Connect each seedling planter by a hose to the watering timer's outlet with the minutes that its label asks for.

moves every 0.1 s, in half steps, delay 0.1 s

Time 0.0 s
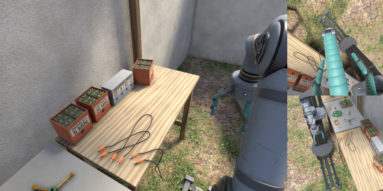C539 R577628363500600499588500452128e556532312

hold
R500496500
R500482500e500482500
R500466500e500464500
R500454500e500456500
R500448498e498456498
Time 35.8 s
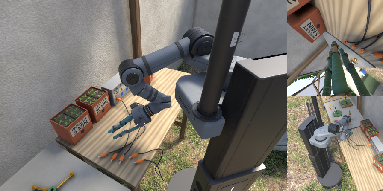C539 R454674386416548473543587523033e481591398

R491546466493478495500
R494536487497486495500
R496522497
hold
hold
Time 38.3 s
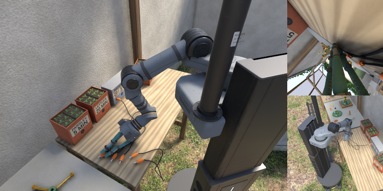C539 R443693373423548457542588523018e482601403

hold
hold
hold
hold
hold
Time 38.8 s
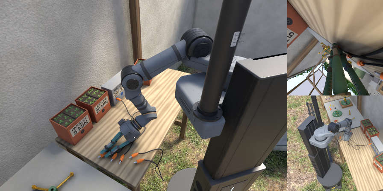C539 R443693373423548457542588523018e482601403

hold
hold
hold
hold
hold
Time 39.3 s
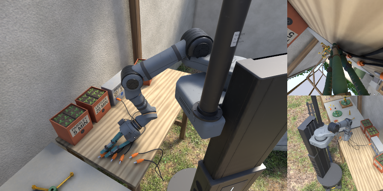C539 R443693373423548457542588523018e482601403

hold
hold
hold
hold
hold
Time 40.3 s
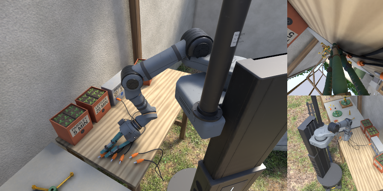C539 R443693373423548457542588523018e482601403

hold
hold
hold
hold
hold
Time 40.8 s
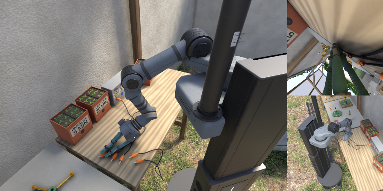C539 R443693373423548457542588523018e482601403

hold
hold
hold
hold
hold
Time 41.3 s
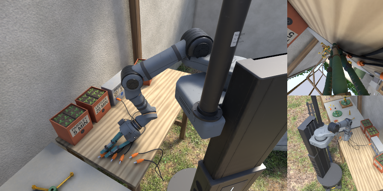C539 R443693373423548457542588523018e482601403

hold
hold
hold
hold
hold
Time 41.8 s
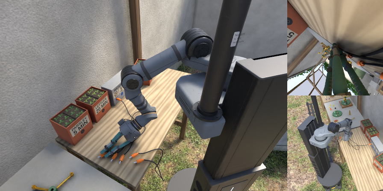C539 R443693373423548457542588523018e482601403

hold
hold
hold
hold
hold
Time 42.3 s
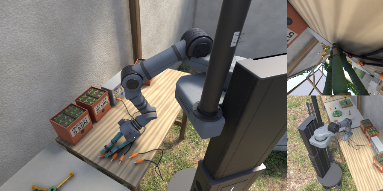C539 R443693373423548457542588523018e482601403

hold
hold
hold
hold
hold
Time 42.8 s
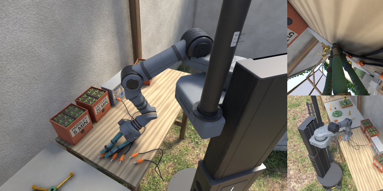C539 R443693373423548457542588523018e482601403

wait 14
R501484496500502498500
R502458498498506498500
R501434508496510497500
R505428523494516499500
R507446544490524500500
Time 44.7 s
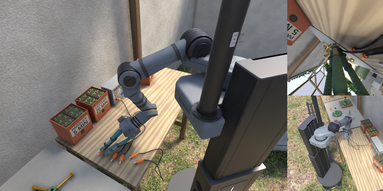C539 R443685373423549460545587521019e479594400

R510470564488532500500
R513484575488534500500
R514488577488534500500
R517492575488534500500
R517494575488534500500
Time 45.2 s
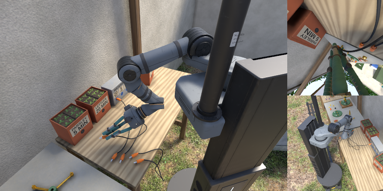C539 R446676390415547477549587499019e480590402

R515498575488534500500e506512513
R515500573488534500500
R513504571488534500500
R515506571488534502500
R515508571490534502500
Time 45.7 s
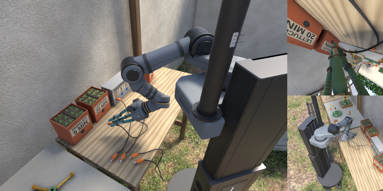C539 R451676410411546500545585474019e483593406

R513510571490534502500e520502501
R507514570490532502500e523496510
R498516566490528500500e508502528
R475522555492520501500e494504540
R455528542496512499500e485500542
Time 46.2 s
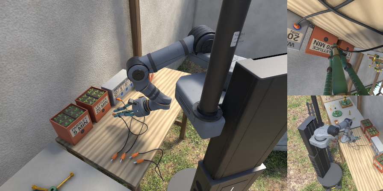C539 R453679429413545521531583453019e487594410

R457524528498506498500
R471516516
R487506508500500500500
R496502501
hold
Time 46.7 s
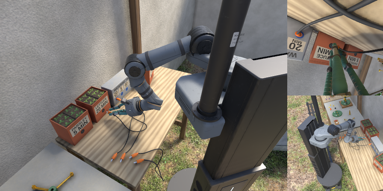C539 R444684436415545526528582450019e485595417

hold
hold
hold
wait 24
R489498508500502500500
R477498517
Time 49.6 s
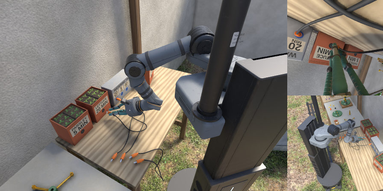C539 R444684436415545526528582450019e485595417

R475500516
R478498513
R482498509
R483498507
R482498509500502502500
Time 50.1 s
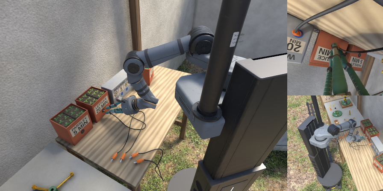C539 R438684440415546526528582449019e484593421

R478496513501502504500
R474496514
R474494514505502505500
R470494514516504500500
R468494511528504492500
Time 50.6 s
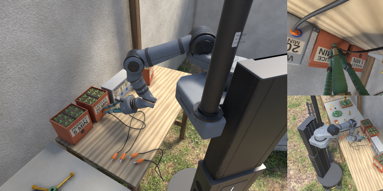C539 R436684441415546526529582450019e484593423

R468494509534502489500
R469494507536502489500
R470496508536500491500
R471496506534500491500
R471496506534500489500
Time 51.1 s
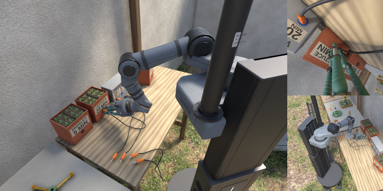C539 R435684440422548541540588474019e479591410

R469496505536500487500
R469498503536498487500
R469498501536498489500
R471498502536498489500
R471498502532496489500
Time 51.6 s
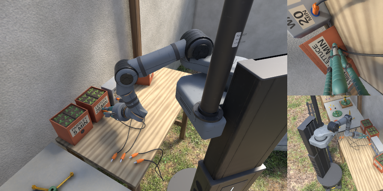C539 R434684440430544556554584501019e476593397

R480498501519496493500
R488500500509498497500
R498500498502498498500
R507500497
hold
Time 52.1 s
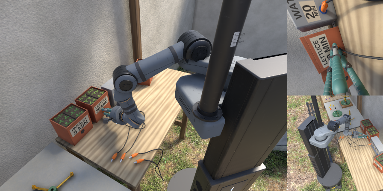C539 R434684439433541562561578514019e476595392

R509500497500500498500
hold
hold
hold
hold
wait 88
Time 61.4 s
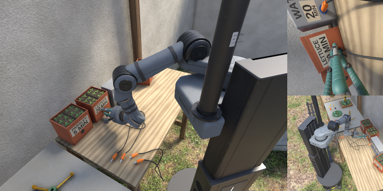C539 R434684439433541562561578514018e476595392

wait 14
R504500499
R500500500500500500510
R500500500500500500509
hold
hold
R502498498
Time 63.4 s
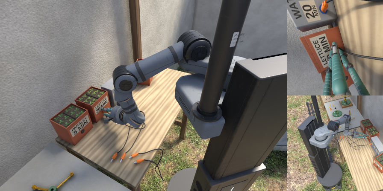C539 R434684439433541562561578514028e476595392

R508486487
R518468474500500500503
R531452466
R542442464498498500505
R540452464496490499500
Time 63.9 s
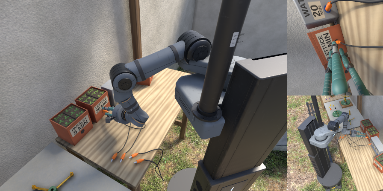C539 R439676433432542561561578514032e475589386

R532470464494480501500
R520488465493472503500e510504502
R512498463491466503500
R510504461490464502500
R512506463490464502500
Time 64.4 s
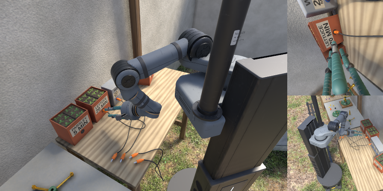C539 R445671423420545540556580522033e478584383

R511504465490464502500
R512504463490464500500
R510504461490464500500
R510504461488464500500
R512504461488464500500
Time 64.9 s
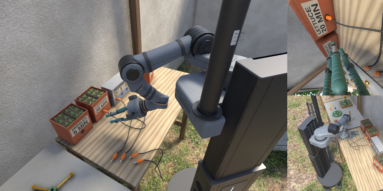C539 R448672413412547507547583531033e482587398

R514504462490464498500
R514502462490464498500
R514502460490462496500
R516502460491462495500
R516502460491462495500
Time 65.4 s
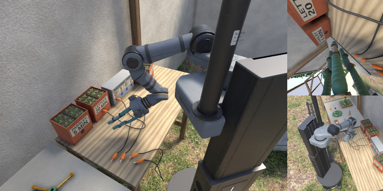C539 R452673402416548474537585536033e484587421

R517504458491462495500
R519504456491462493500
R519504458491462491500
R519504458493464491500
R518504460493464493500
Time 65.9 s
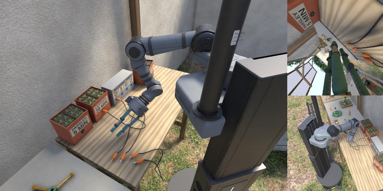C539 R457674390433548444529587540033e488582435

R516508460493464493500
R509528465495466491500
R503546470497470491500
R499548482497478493500
R500536490499484496500
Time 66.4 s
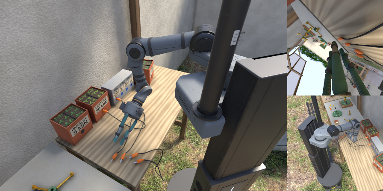C539 R460681380456548424523588542033e488584438

R501520496
R500506498
hold
hold
hold
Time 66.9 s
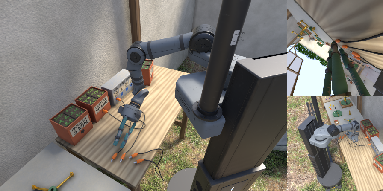C539 R460684379461548422522588543033e488589437

R493512483500500498496
R487524466500498498493
R484528461
R486528470
R491524480
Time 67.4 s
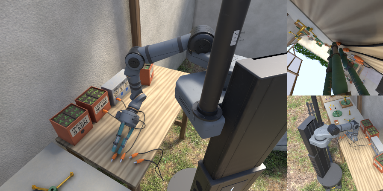C539 R457689372462549421522587544026e486593432

R494520489
R497512493
R498506498500500500482
R500504500
hold
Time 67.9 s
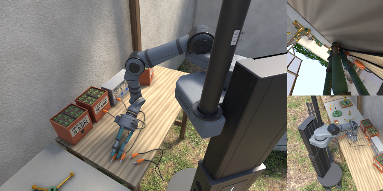C539 R456693370462548421522587543024e486597428

hold
hold
hold
R498502502
hold
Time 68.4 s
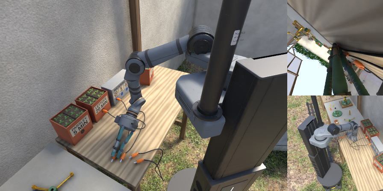C539 R456693370462548421522587543019e486598428

hold
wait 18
R498478500500506500500
R498454502500510498500
R498434502497516495500
R493430503493522495500
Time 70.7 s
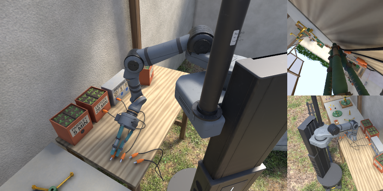C539 R456688370459549423524587543019e485592428

R487450504490528496500
R482474509490532496500
R480488513491534495500
R479494515491534495500
R480494513491536495500
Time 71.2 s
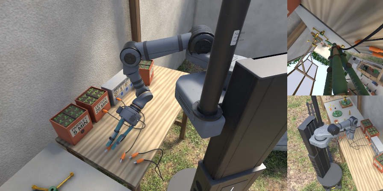C539 R452677373442547434539588529019e482584423

R480494513491536495500
R480496513490534496500
R479496515490534496500
R481498515490536496500
R482500513490536496500
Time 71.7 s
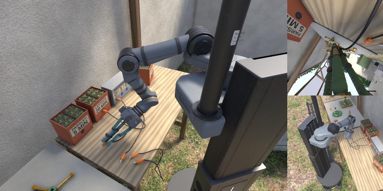C539 R447675377425546452549587507019e479586413

R480500513490536498500
R479500515490536498500
R481502515490536498500
R481504515488536500500
R481504515488536500500
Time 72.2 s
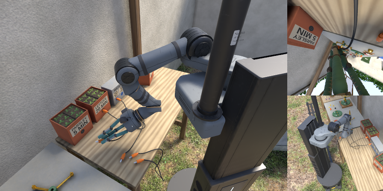C539 R442676381415545474550585482019e478590394

R481506515490536500500
R482506513490536500500
R484506514490536500500
R483506516488536498500
R483508516488536498500
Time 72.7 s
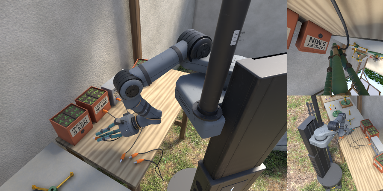C539 R437677386410543499540582459019e481591376

R479510519490536500500
R472514522492534501500
R460522526494524499500
R451528531494514499500
R455524527496508499500
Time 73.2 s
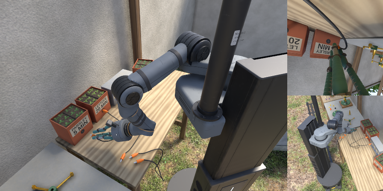C539 R430680391413543522524578442019e480591368

R469516519498504500500
R485508508
R495502503
hold
hold
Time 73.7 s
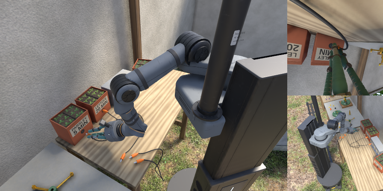C539 R422684396414544525522577440019e478593374

R500500500
hold
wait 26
R487500508500502500500
R475500516
R475500518498502500500
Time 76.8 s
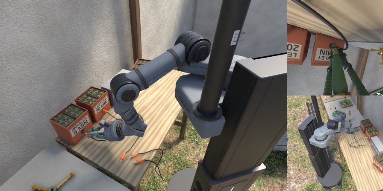C539 R421684396414544525521577440019e477593375

R479498515
R482498511
R482500509
R482500511500502502500
R480498513
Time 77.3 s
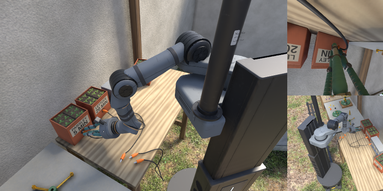C539 R416684400414544526521577439019e476592380

R479496515501502504500
R475496516504504503500
R474496514515504496500
R476496510526504490500
R479494507533502485500
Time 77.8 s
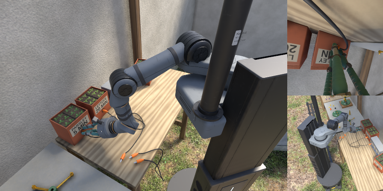C539 R413684401415544528522579442019e475592381

R479496505535500483500
R479496503535500483500
R479496503533500483500
R479496503533500483500
R479498503535498483500
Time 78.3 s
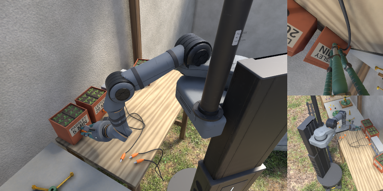C539 R412684401423547543535588467019e473590371

R482498501535498483500
R482498501533498483500
R482498501533498483500
R484498502531498483500
R492500501520498489500
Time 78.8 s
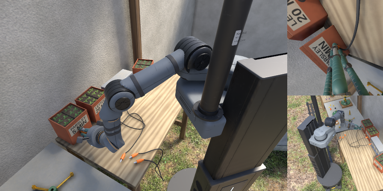C539 R411684400431544557551586495019e474594363

R500500498507498493500
R509502495
R515502492501500496500
R517502493
hold
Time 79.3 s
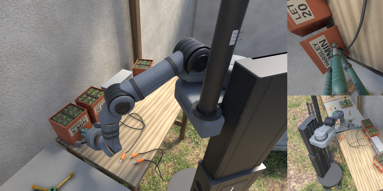C539 R410684400433543561556583503019e474595361

hold
hold
hold
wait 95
R509502497
R502502500498502498510
